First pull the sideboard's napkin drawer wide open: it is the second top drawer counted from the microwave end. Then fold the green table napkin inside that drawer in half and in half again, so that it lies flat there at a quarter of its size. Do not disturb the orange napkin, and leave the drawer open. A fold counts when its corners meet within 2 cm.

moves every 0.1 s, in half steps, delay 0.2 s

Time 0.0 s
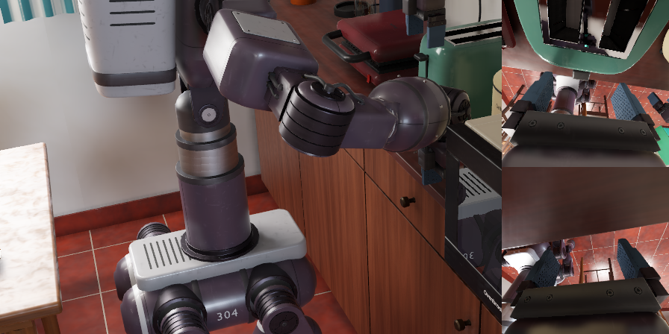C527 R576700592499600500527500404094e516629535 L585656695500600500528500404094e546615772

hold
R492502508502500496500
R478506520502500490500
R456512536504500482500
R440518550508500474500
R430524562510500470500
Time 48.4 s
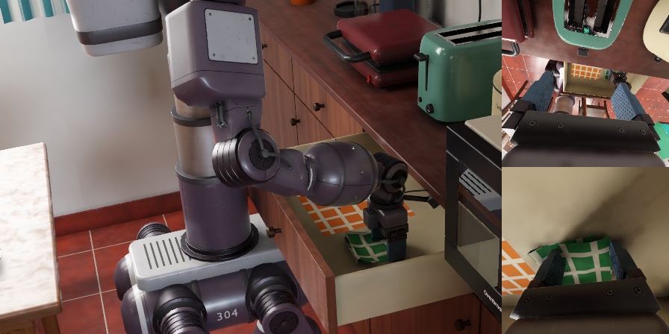C527 R551744616500600501528501404074e485662572 L585626695500600500528500404094e539577768

R502506494
R500504496500500500492
R500504494
R500504494
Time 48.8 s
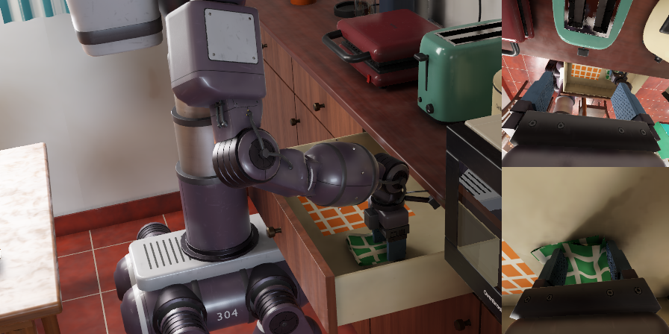C527 R551744615500600501528501404058e485662572 L585626695500600500528500404094e539577768

R500504492
hold
hold
R500506498500500500503
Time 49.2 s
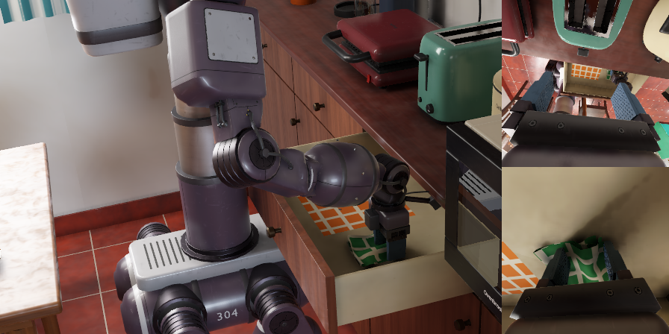C527 R551744614500600502527501404056e485661571 L585626695500600500528500404094e539577768

hold
hold
hold
hold
hold
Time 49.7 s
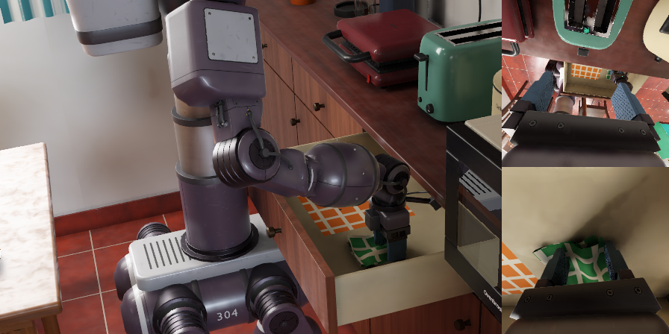C527 R552744614500600501527501404058e485661572 L585626695500600500528500404094e539577768

R498502498490500498500
R498498498480500494497
R500496500478500492500
R498496500478500494492
R498496500478500494494
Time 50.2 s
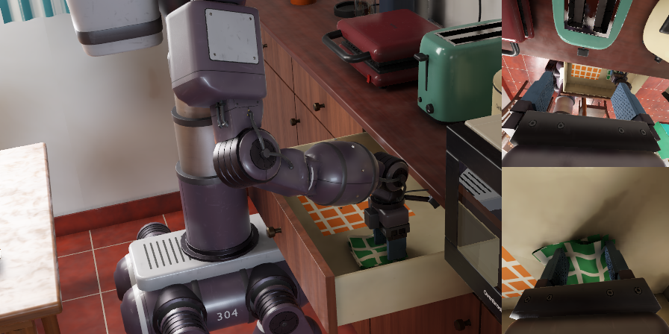C527 R552743614502600493527493404059e485662573 L585626695500600500528500404094e539577768

R498496500480500494495
R498498502486500496500
R498502504492500498492
R498504504502500502500
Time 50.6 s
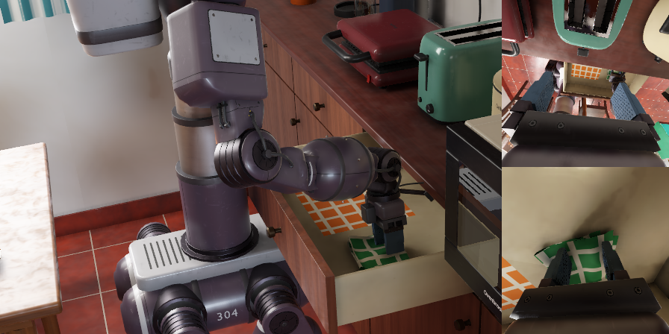C527 R551742614507598479527478406052e485663575 L585626695500600500528500404094e539577768

R500506504510502504500
R500508502518500504500
R498510502522500506500
R498512502526500508497
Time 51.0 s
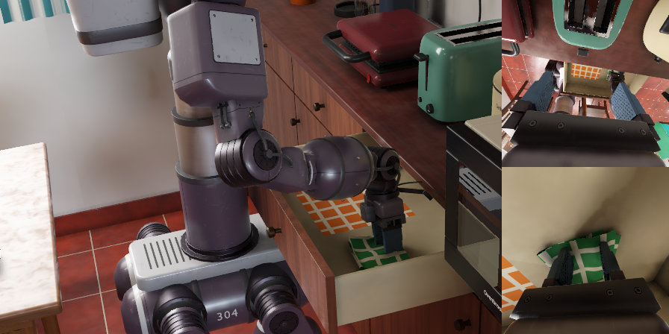C527 R551742615505598483527482405044e485663574 L585626695500600500528500404094e539577768

R498510502526500506500
R498508500516500504500
hold
hold
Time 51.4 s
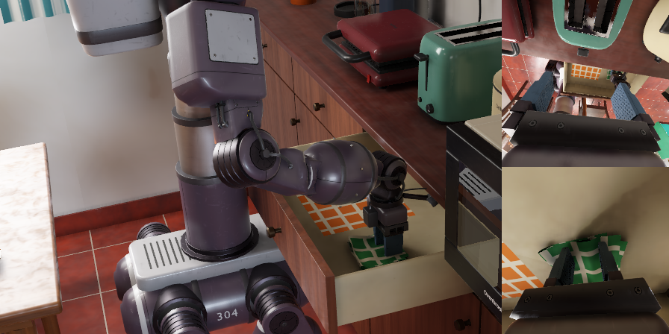C527 R551744615500600500527500404041e484662572 L585626695500600500528500404094e539577768

R498506502502500500504
R498506502502500500507
R498506504
R498506504500500502504
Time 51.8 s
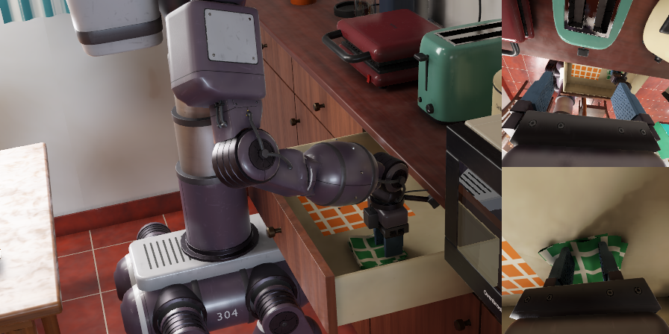C527 R551744616500600502527501404047e484662572 L585626695500600500528500404094e539577768

R498506504
R498506502502500500500
hold
R498506502
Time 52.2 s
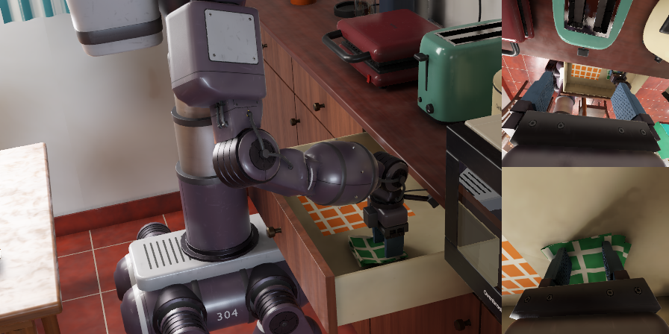C527 R551744616500600501527501404051e485662573 L585626695500600500528500404094e539577768

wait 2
R498502504490500498500
R498498504478500494509
R498496502476500492500
R498496500480500494518
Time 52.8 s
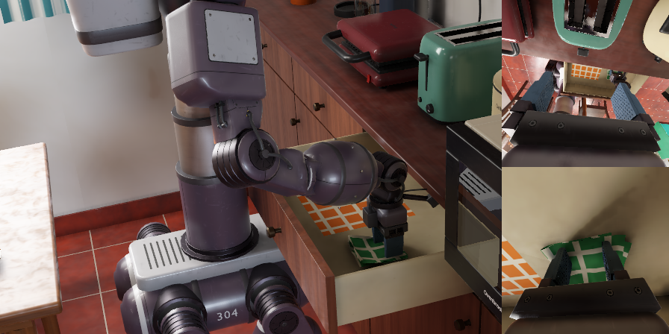C527 R551744617501600496527496404050e485663574 L585626695500600500528500404094e539577768

R500498496488500498500
R500502492
R502506490502500500500
R502506488504500500500
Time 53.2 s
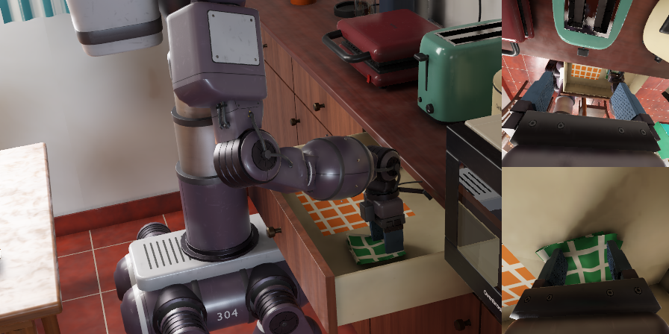C527 R551742616504599485527484405068e485663575 L585626695500600500528500404094e539577768

R502506490508500502500
R500508494510500504500
R500508496512500504500
R500508498510500502500
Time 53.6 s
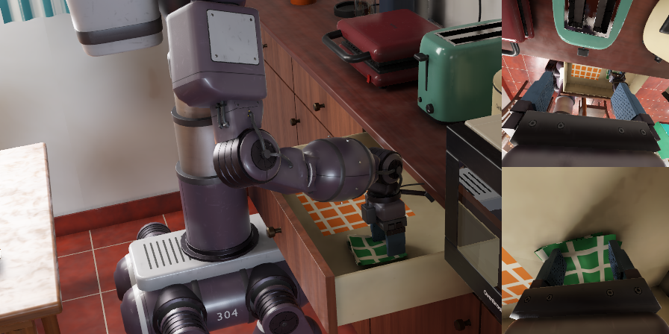C527 R551743615503599490527490404069e485662573 L585626695500600500528500404094e539577768

hold
hold
hold
R500504498500500500493
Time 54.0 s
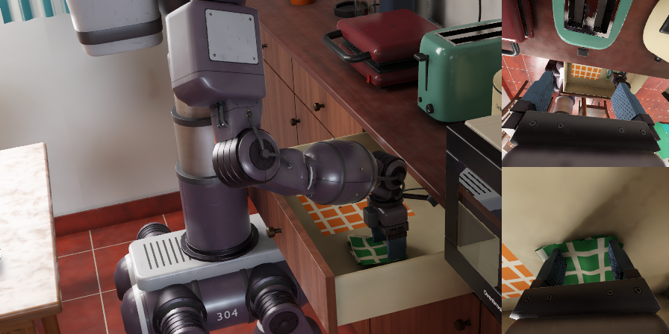C527 R551743615502600496528496404069e485662573 L585626695500600500528500404094e539577768

hold
hold
R500502498498500500504
hold
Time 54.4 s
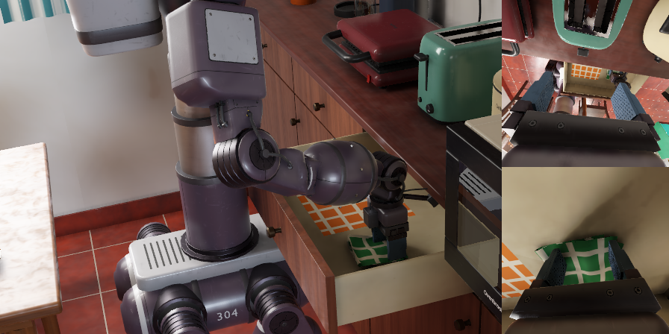C527 R551744615501600497528497404065e485662572 L585626695500600500528500404094e539577768

hold
R498504500498500500495
R498504502
R498504504498500500490
R496504506
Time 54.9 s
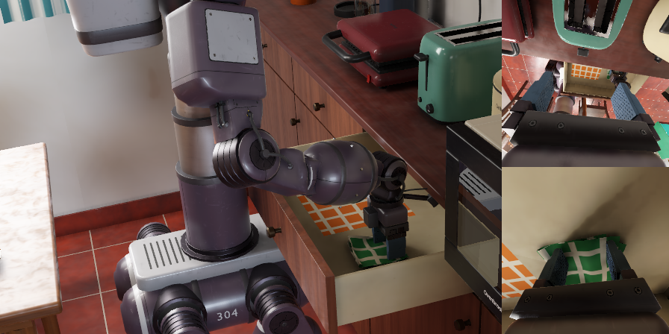C527 R551744615501600497528496404062e485662573 L585626695500600500528500404094e539577768

R496504508
R496504506
R498504504498500500500
R498504502
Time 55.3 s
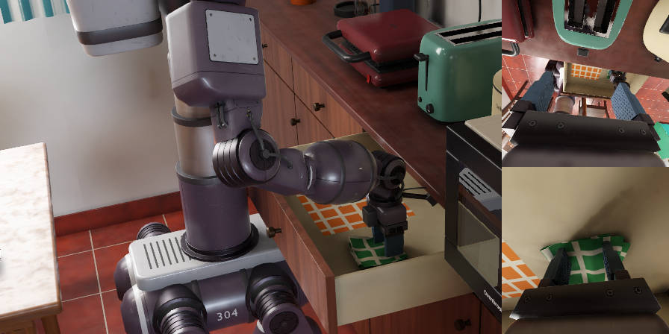C527 R551744616501600496528496404052e485663573 L585626695500600500528500404094e539577768

hold
hold
R498506502504500502500
R498508500510500502500
R490506498
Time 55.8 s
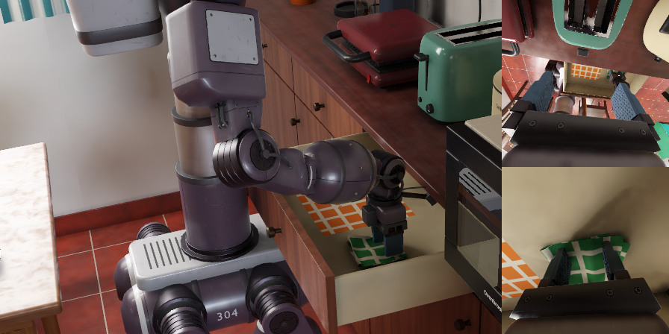C527 R551744617501600496528496404052e485663573 L585626695500600500528500404094e539577768

R480506494
R474506492
R472506492
R474506492
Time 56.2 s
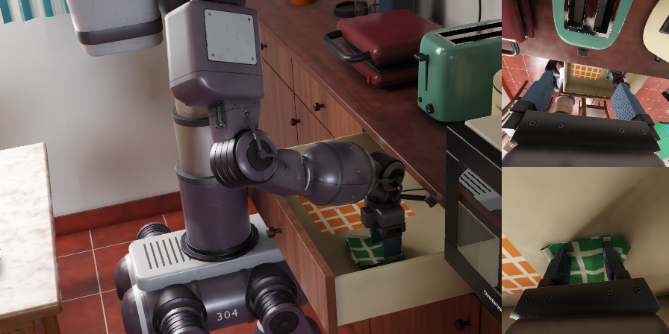C527 R549744616501600500528500404052e482662572 L585626695500600500528500404094e539577768

R476502492
R484490494
R492476498500502502521
R498470496500506506500
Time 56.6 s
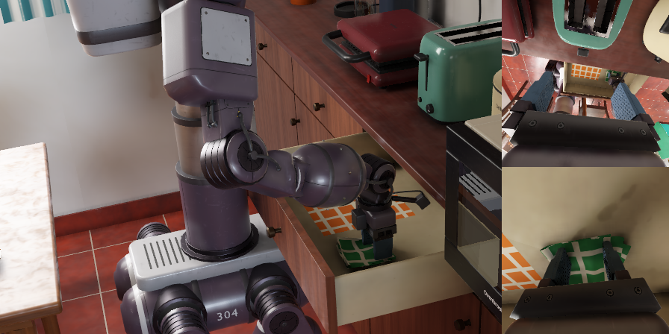C527 R544744615500600500528500404052e478661570 L585626695500600500528500404094e539577768

R496476494500512512500
R494486492498520522500
R494492490498528528500
R494494488498530530500
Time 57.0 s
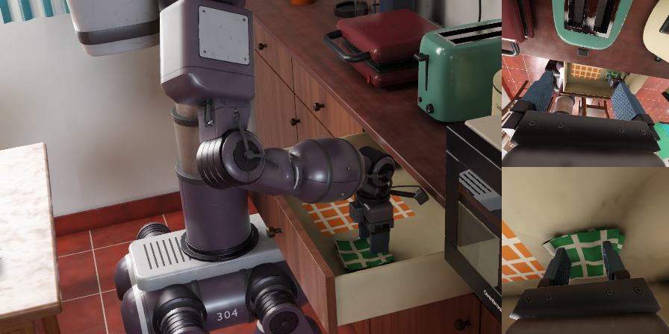C527 R543738614494600500521502402066e479660569 L585626695500600500528500404094e539577768

R494496488498530530500
R494496488498526528500
R494498492500522524500
R496506496500516516500
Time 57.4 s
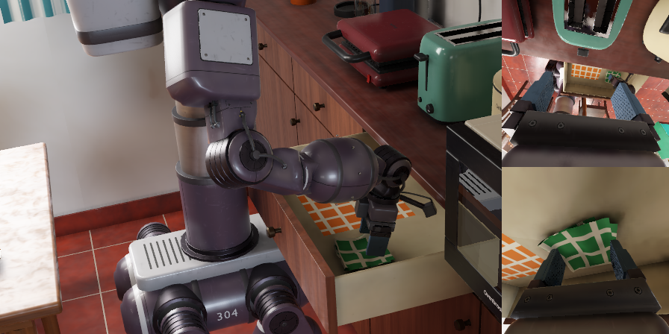C527 R541737611473596502499502400073e483662572 L585626695500600500528500404094e539577768

R498514496500508508500
R500518498500504504500
R500520500
R500520500
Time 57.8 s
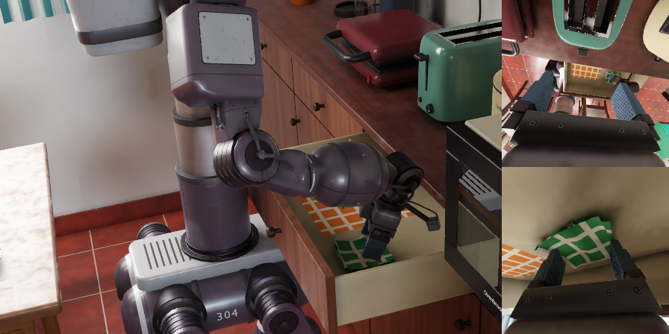C527 R541739610463593505489501401073e485663574 L585626695500600500528500404094e539577768

R498518500
R500512500
hold
hold
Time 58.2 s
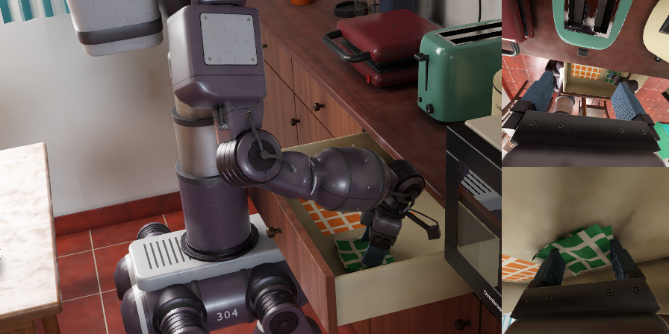C527 R541742610463593505488501401074e486664576 L585626695500600500528500404094e539577768

R498506500500498500493
hold
R500506498
hold
